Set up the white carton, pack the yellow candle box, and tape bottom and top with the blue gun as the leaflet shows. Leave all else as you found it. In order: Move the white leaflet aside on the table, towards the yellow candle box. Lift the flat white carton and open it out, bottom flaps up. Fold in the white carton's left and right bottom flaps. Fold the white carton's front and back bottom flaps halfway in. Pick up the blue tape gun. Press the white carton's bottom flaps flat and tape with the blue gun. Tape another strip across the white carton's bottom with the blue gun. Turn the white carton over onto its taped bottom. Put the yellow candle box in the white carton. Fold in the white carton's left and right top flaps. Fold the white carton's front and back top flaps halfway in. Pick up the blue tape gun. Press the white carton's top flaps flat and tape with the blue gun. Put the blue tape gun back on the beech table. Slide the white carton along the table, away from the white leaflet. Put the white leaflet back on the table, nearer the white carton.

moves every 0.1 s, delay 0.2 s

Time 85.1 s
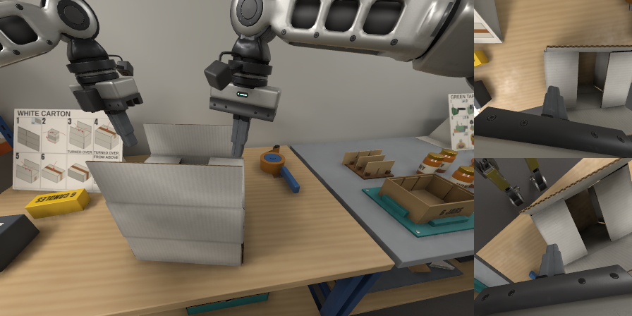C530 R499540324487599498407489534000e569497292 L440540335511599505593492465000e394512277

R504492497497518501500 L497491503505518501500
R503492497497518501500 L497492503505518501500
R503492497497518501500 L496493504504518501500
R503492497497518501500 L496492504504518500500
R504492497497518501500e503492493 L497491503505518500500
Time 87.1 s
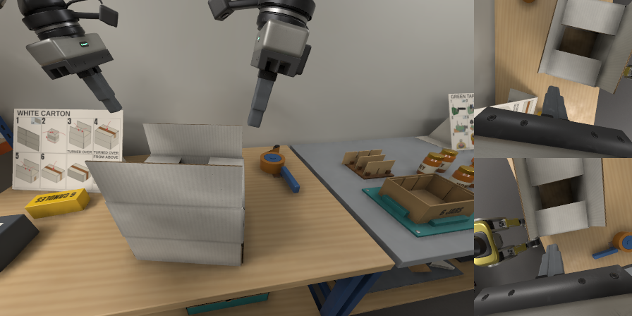C530 R506525319479598499498500600000e577486280 L433524341522596517502517401000e395510277

R483502488500501501500e493494496 L518502511499501499500
R467502476500502502500e487490495 L534503522499502498500
R460503471500502503500e483490496 L542503527499503498500
R460504471500502503500e481491496 L543504527499503498500
R462506474500502502500e479492497 L541507523499502498500
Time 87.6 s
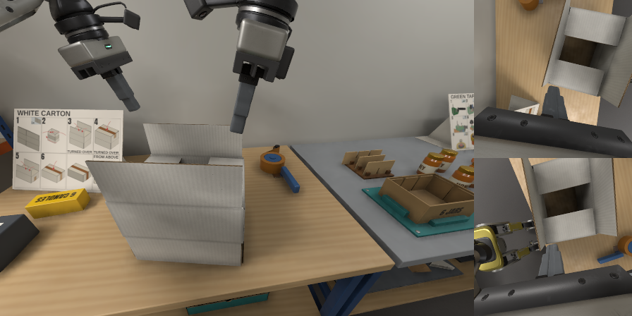C530 R494526310476597500500500600000e572482279 L445525349524596515500515401000e405508284

R465508478500502502500e479494499 L537509519499502498500
R469513484500501502500e480498501 L532513514
R473517490e481501503 L528517509
R476520496500500501500e481503506 L523520504
R479522500e482505507 L520523501
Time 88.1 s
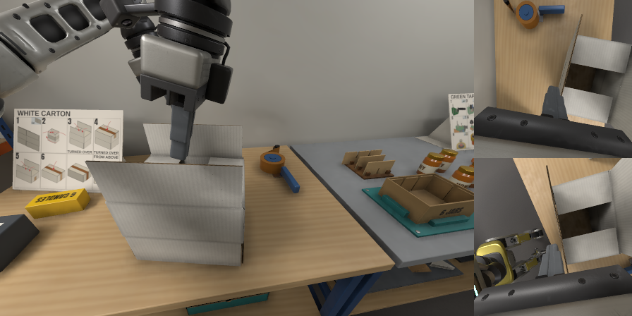C530 R476531299473596501503500600000e560480278 L464531358527596512497514401000e421509293

R484524501e485506507 L516524500
R488522502e489506506 L512522499
R493512504500500501500 L507512496499501498500
R498504506500500502500 L502504492499501497500
R501502510500500504500 L500501488498500496500
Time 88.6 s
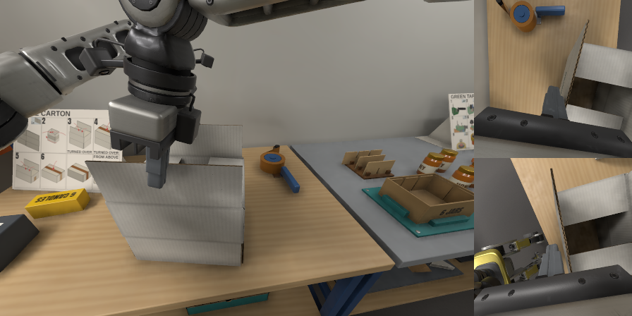C530 R468542300473596501503500600000e553482281 L472542358527595512497514401000e421514294

R501504513500500506500 L499504486497500495500
R501505516501500507500 L499505484495501493500
R501505518501500508500 L499505482495501492500
R502507519500500509500 L499507481494501491500e480508492
R502510520501501509500 L499510480493501491500e480511492
